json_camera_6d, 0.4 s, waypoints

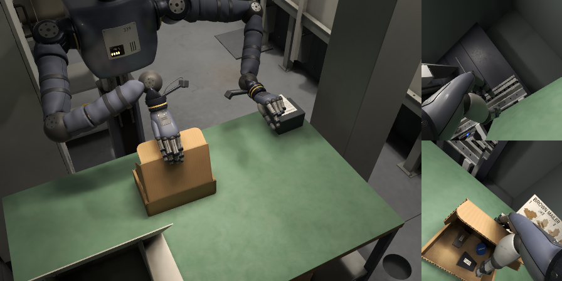R -123 22 1296, -1 69 72, 44 65 -62, 96, tips 15 -11 123, 21 105 124, 4 105 125, -13 105 121, -28 103 103. L 225 -54 1408, 36 93 -9, -25 19 95, 14, tips 15 -26 125, 15 -67 125, 6 -43 74, -10 -40 66, -22 -39 60. Base. Camera 1150, 0 -70 -71
{"right": {"position": [-0.123, 0.022, 1.296], "rotation": [0.896, -0.317, 0.310, 0.443, 0.650, -0.618], "gripper": 0.096, "thumb": [0.015, -0.011, 0.123], "index": [0.021, 0.105, 0.124], "middle": [0.004, 0.105, 0.125], "ring": [-0.013, 0.105, 0.121], "little": [-0.028, 0.103, 0.103]}, "left": {"position": [0.225, -0.054, 1.408], "rotation": [-0.899, 0.316, -0.304, -0.253, 0.191, 0.948], "gripper": 0.014, "thumb": [0.015, -0.026, 0.125], "index": [0.015, -0.067, 0.125], "middle": [0.006, -0.043, 0.074], "ring": [-0.010, -0.040, 0.066], "little": [-0.022, -0.039, 0.060]}, "base": [0.000, 0.000, 0.000]}

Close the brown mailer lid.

{"right": {"position": [-0.138, 0.005, 1.329], "rotation": [0.897, -0.317, 0.308, 0.442, 0.677, -0.589], "gripper": 0.094, "thumb": [0.015, -0.007, 0.125], "index": [0.021, 0.101, 0.126], "middle": [0.004, 0.103, 0.125], "ring": [-0.013, 0.101, 0.121], "little": [-0.028, 0.101, 0.104]}, "left": {"position": [0.225, -0.055, 1.408], "rotation": [-0.899, 0.316, -0.304, -0.253, 0.191, 0.948], "gripper": 0.014, "thumb": [0.015, -0.026, 0.125], "index": [0.015, -0.067, 0.125], "middle": [0.006, -0.044, 0.073], "ring": [-0.010, -0.040, 0.066], "little": [-0.021, -0.039, 0.060]}, "base": [0.000, 0.000, 0.000]}
